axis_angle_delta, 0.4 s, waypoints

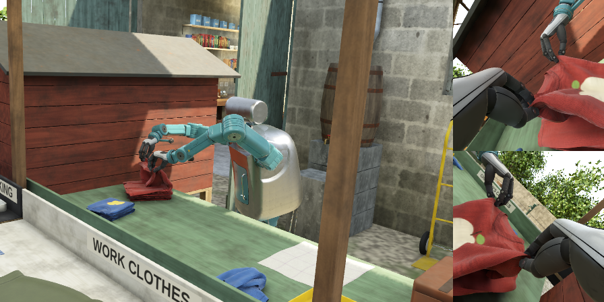R 625 -187 162, 28 35 -89, 56 70 45, 0, tips 14 42 123, 16 57 125, 3 52 123. L 612 23 162, 32 -40 -86, -54 66 -52, 0, tips 17 -42 122, 22 -57 125, 5 -56 124. Base. Camera 984 2136 718, -32 -93 -20, -95 31 6

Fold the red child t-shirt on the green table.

right position: -0.8 0.0 4.4; rotation: -0.26 0.31 -0.92 1.5; thumb: 0.4 2.3 -1.1; index: 0.3 -2.0 -0.8; middle: 0.1 -0.4 -0.2
left position: -0.8 -0.1 4.4; rotation: 0.27 0.21 0.94 3.4; thumb: 0.1 -2.0 -0.9; index: -0.2 1.7 -0.7; middle: 0.0 0.5 -0.2
base: 0.0 0.0 0.0
